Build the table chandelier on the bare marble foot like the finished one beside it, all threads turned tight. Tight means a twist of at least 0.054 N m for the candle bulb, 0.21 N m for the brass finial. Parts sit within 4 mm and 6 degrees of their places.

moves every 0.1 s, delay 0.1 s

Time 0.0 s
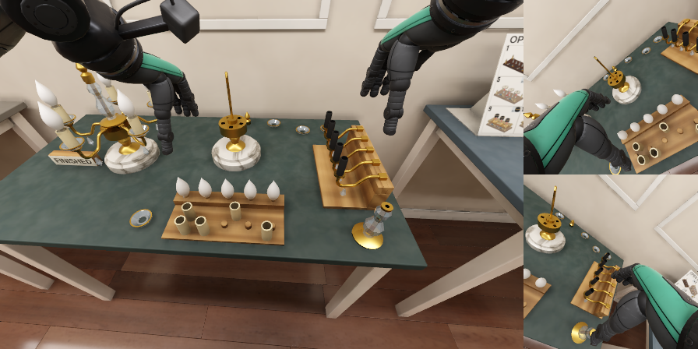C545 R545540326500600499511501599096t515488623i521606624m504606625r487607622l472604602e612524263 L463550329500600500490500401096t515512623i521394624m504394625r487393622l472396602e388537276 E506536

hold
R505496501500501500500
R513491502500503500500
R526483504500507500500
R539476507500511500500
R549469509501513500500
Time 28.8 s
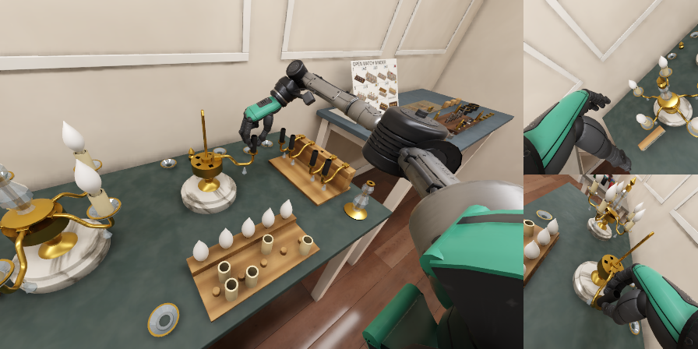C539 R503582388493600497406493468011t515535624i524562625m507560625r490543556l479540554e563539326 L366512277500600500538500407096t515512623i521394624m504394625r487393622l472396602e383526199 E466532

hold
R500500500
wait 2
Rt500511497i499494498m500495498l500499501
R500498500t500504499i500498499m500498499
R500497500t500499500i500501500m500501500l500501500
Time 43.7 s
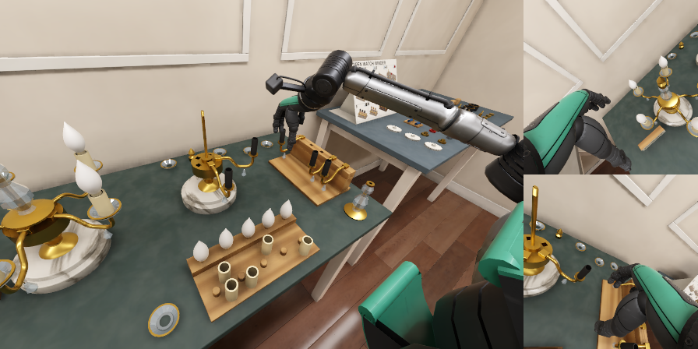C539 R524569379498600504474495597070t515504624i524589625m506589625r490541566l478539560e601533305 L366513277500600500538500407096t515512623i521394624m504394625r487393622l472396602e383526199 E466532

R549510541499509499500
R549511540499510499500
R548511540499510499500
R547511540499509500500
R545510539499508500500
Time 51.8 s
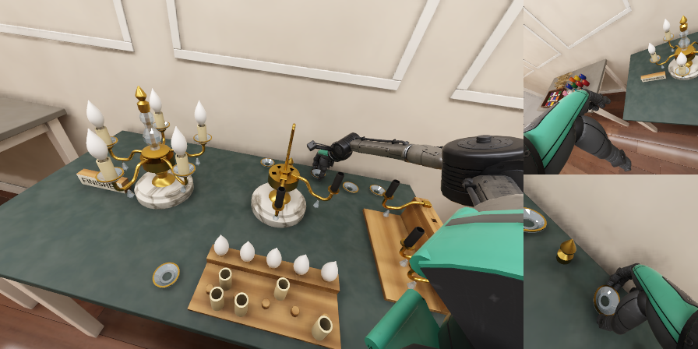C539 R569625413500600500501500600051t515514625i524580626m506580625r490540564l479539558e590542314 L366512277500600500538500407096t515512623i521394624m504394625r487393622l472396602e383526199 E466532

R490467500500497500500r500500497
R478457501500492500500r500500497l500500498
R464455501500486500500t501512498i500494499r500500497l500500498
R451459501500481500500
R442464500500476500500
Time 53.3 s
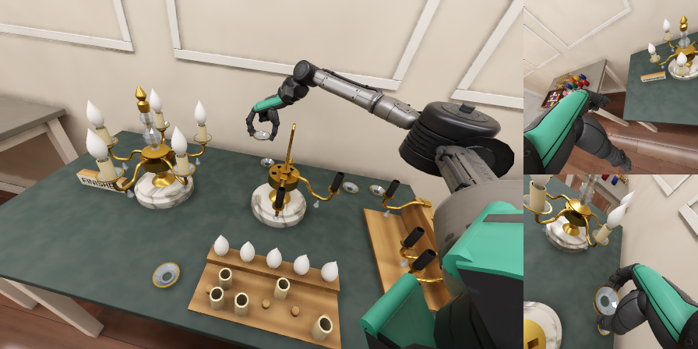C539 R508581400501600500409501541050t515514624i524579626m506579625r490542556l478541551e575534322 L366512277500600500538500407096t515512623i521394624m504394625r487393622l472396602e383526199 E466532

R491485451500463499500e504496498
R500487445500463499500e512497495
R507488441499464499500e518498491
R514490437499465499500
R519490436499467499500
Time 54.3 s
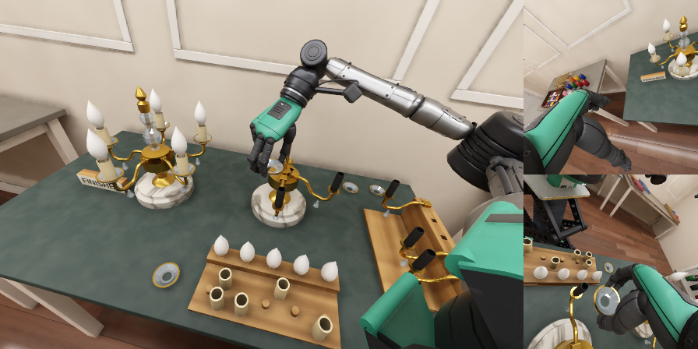C539 R512569344501600503429503430050t515514624i524579626m506579625r490542556l478541551e593534312 L366512277500600500538500407096t515512623i521394624m504394625r487393622l472396602e383526199 E466532

R511504483499493499500
R506503492
hold
hold
hold
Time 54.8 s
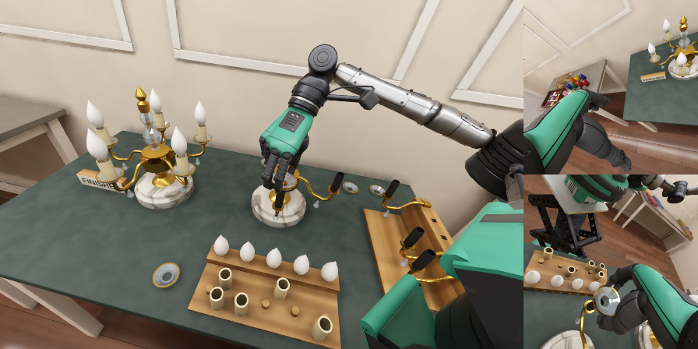C539 R518569333501600502441503420050t515514624i524579626m506579625r490542556l478541551e597534309 L366512277500600500538500407096t515512623i521394624m504394625r487393622l472396602e383526199 E466532

R500504500498500499500
R500507500497500498500
R500508501
R500507501
R501509500
R501513499
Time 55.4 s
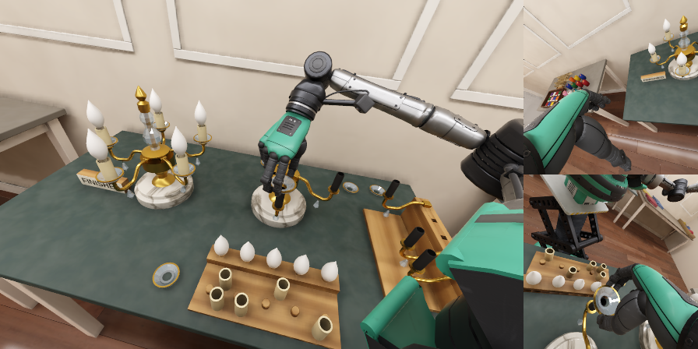C539 R518572334503600500441501420050t515514624i524579626m506579625r490542556l478541551e596535310 L366512277500600500538500407096t515512623i521394624m504394625r487393622l472396602e383526199 E466532

R500518500
R500522500
R500522501
R500520501
R500515500
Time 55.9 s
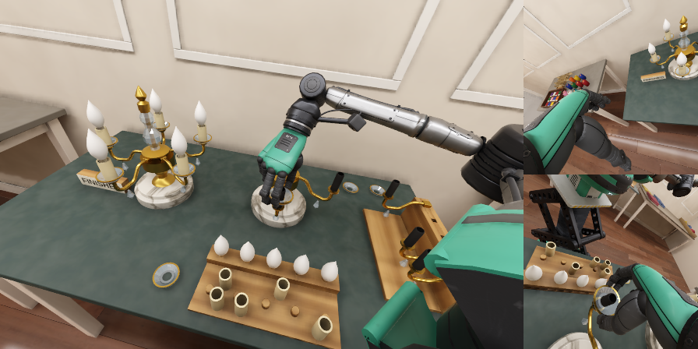C539 R518582334503600500441501420050t515514624i524579626m506579625r490542556l478541551e596536309 L366512277500600500538500407096t515512623i521394624m504394625r487393622l472396602e383526199 E466532

R500511499
R500505500
hold
hold
hold
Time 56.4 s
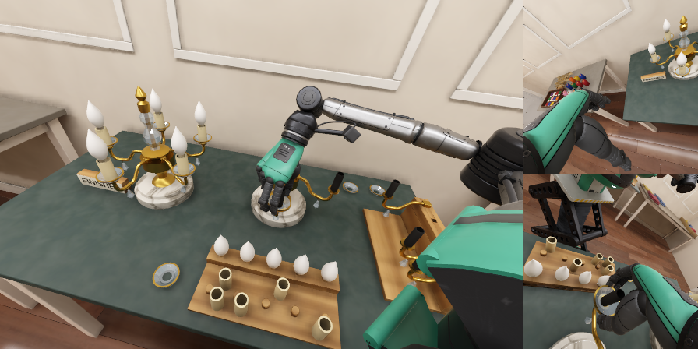C539 R518587334503600500441501420050t515514624i524579626m506579625r490542556l478541551e596537309 L366512277500600500538500407096t515512623i521394624m504394625r487393622l472396602e383526199 E466532

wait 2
Lr500502500
Li501500500m501500500r500520501l501508504
Li502500500r501552487l503537506
Li502500500m502500500r502561457l507560486
Lr502539448l506551460
Lr502511463l507523456
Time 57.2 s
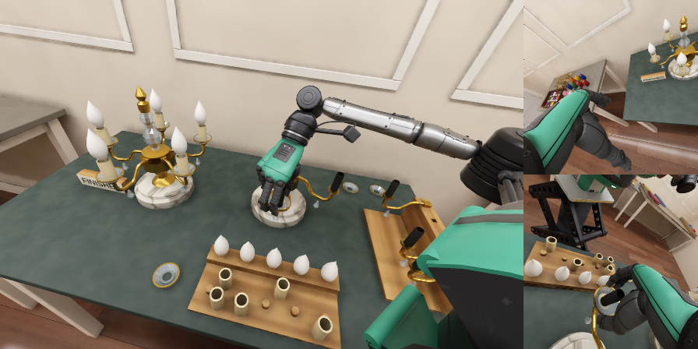C539 R518587334503600500441501420050t515514624i524579626m506579625r490542556l478541551e596537309 L366512277500600500538500407096t515512623i523395624m505394625r489448604l472439606e383526199 E466532

Lr501501489l501504475
Lr500500498l500500492
Rt500509499i499495499m501496499 L499500499t500498501i500506501m500503500r500500497l500499495
R500500500500499500500t500503500i500498500m500499500 L493503494500497500500t500492501i500511501m500508500
R500500500500498500500t500499500i500501500m500501500 L485507488500493500500t500489501i501514500m500512500
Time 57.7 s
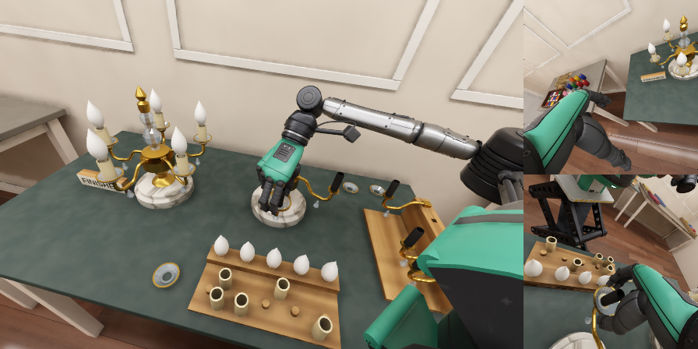C539 R518587334503600500441501420051t515514624i524579625m506579625r490542556l478541551e596537309 L366513277500600500538500408096t515511623i523399625m506396625r490460567l479461561e383526199 E466532

R500500499500497500500t500499500i500502500 L474513479500487500500t500487500i501505500m500512500
R500498499500497500500t500499500i500502500m500502500 L465518472500483500500t500495500i500504500m500505500
R500490499t500498500i500502500m500502500e498495502 L457521465500480500500t500498500
R500479500t500495500i500505500m500505500r500499501l500499501 L452523462500478500500t500494501i500505500m500503500r500500499
R500464501500501500500t500495500i500505500m500506500r500497503l501498503 L451524460500477500500t500497500i500501500m500502500r499500500
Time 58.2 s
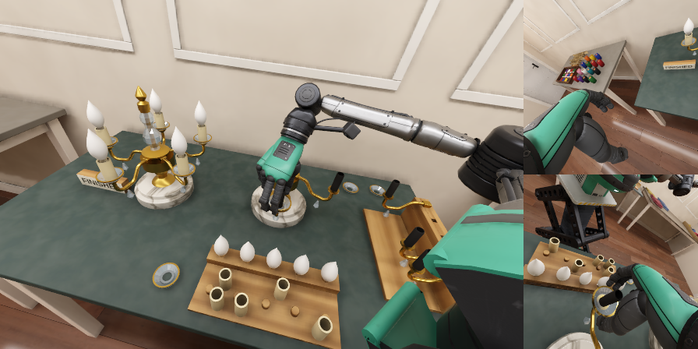C539 R518586334503600500444501417055t515512624i524582626m506582625r490542556l478541551e596536310 L352520266500600500558500419075t515499624i524410625m506407625r490460566l479461559e383530189 E466532

R500452502500504500500m500504500r500499506l501498505 L451525461500477500500t500495500i500502500m500502500
R496443510500514500500r500499505 L451524461500476500500t500501500i500499500r500500501
R493442519500526500500 L451525461500476500500
R491446524499533501500r500500502l500500502 L451525461500477501500
R490451526500535501500r500500502 L451525461499477501500i500499500
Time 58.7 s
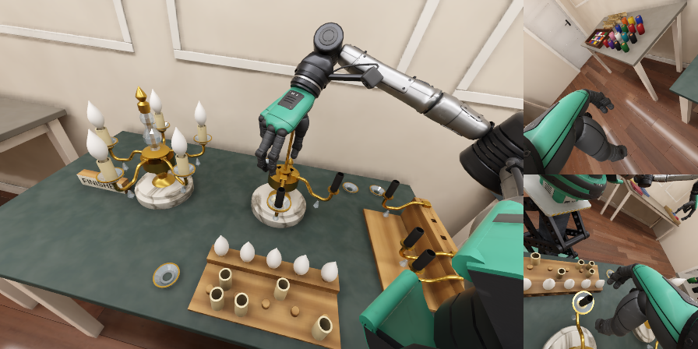C539 R516559339502600499425501434065t515507624i524587626m506587625r490540562l479539556e595533311 L324534243501600501588500453070t515495625i524411625m506410625r490460566l479461559e384534176 E466532

R490455526500536501500r500500502l500500502 L451524461499477500500e501500496
R490458526500537501500r500500502e496488503 L452523463500477500500
R490461526500537501500r500500502l500500502e495487503 L459519469500481501500
R489462526501536500500e492486504 L469515476500485501500e500499503
R490464526501536500500 L479511484499490501500e497503509
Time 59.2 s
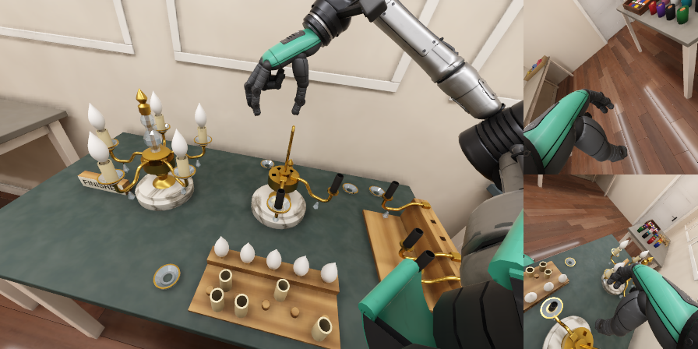C538 R511537353500600498400500493065t515507624i524587626m506587625r490540566l478539559e592528313 L300546225501600501599499489071t515496625i524410625m506410625r490460566l479461559e385534175 E466532

R489465527501537500500 L486507490499493501500e498506508
R489465527501537500500 L493503496e498502505
R490467525501535500500 L498501499500499500500
R492473521501530500500
R493479516501524500500
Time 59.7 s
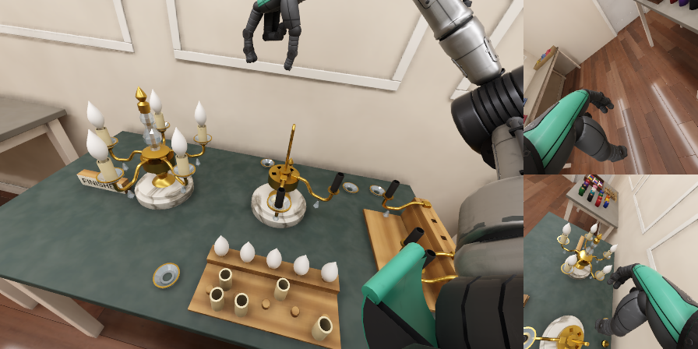C539 R505519366499600499415500553065t515507624i524587626m506587625r490540566l478539560e584519316 L295548221500600500600500497071t515496625i524410625m506410625r490460566l479461559e384534177 E466532

R495486512501516499500 L500499500
R497491508501510499500
R499496504501506500500
hold
R501500500500500500500
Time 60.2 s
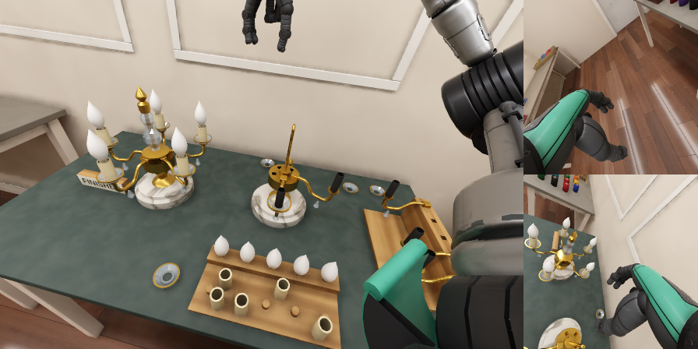C539 R503513371499600500429500571065t515507624i524587626m506587625r490540566l478539560e579515317 L295548221500600500600500497071t515496625i524410625m506410625r490460566l479461559e384534177 E466532

hold
hold
hold
B500500497
B500500490
B500500483
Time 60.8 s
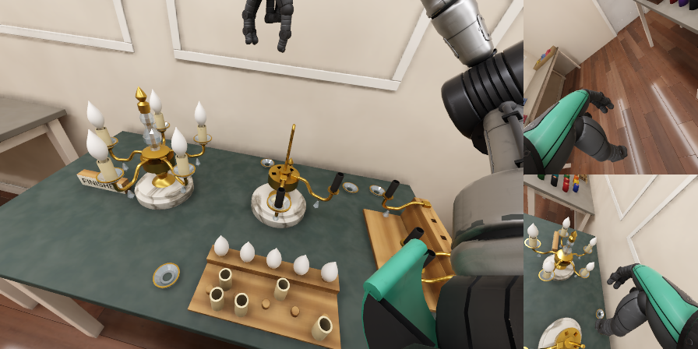C539 R504513371500600500429500571065t515507624i524587626m506587625r490540566l478539560e579515318 L295548221500600500600500497071t515496625i524410625m506410625r490460566l479461559e384534177 E466532

B500500476
B500500469
B500500461
B499500455
B499499449
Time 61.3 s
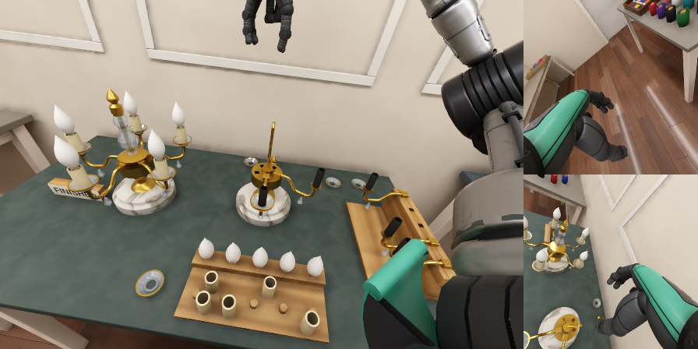C539 R504513371500600500429500571065t515507624i524587626m506587625r490540566l478539560e579515318 L295548221500600500600500497071t515496625i524410625m506410625r490460566l479461559e384534177 E466532

B500499444
B500500438
B500500433
B499500428
B499499424
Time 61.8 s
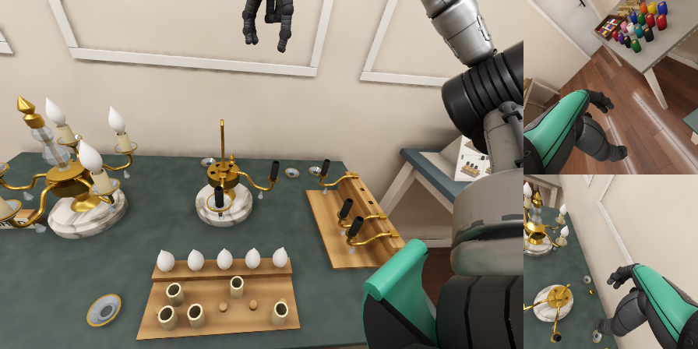C539 R504514371500600500429500571065t515507624i524587626m506587625r490540566l478539560e579515317 L295548221500600500600500497071t515496625i524410625m506410625r490460566l479461559e384534177 E466532

B499499420
B500499417
B500500415
B499500413
B499500412
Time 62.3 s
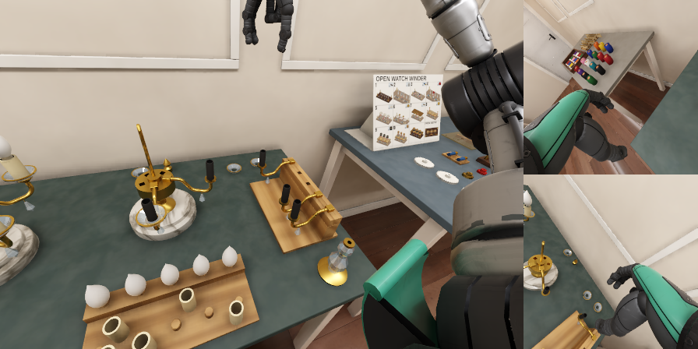C539 R504514371499600500429500571065t515507624i524587626m506587625r490540566l478539560e578515317 L295548221500600500600500497071t515496625i524410625m506410625r490460566l479461559e384534177 E466532

B499500411
B500500411
B500499411
B500499412
B499499414
